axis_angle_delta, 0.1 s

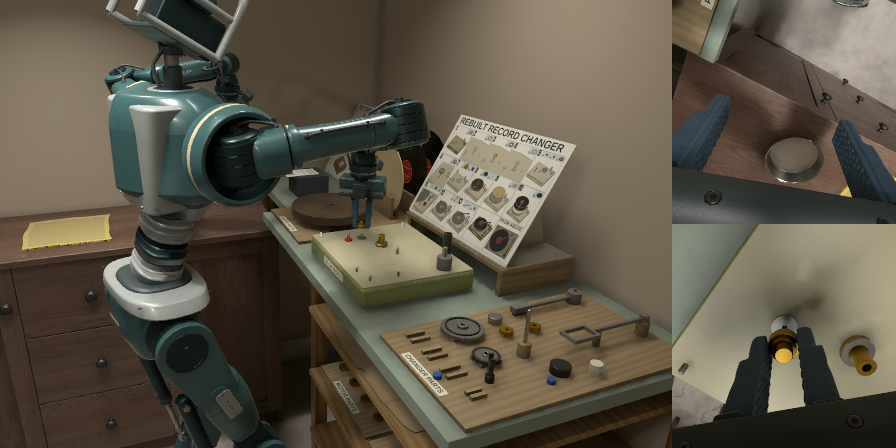R 460 -79 97, 0 0 -100, 61 -79 0, 21. L 308 329 252, 0 0 -100, -100 1 0, 80. Base. Camera -397 -1093 583, 57 75 -35, 80 -60 1

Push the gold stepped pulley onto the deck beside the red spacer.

right position: 0.0 -0.1 -0.2; rotation: -0.44 -0.17 0.88 0.1; gripper: 0.0
left position: 0.0 0.0 0.0
base: 0.0 0.0 0.0
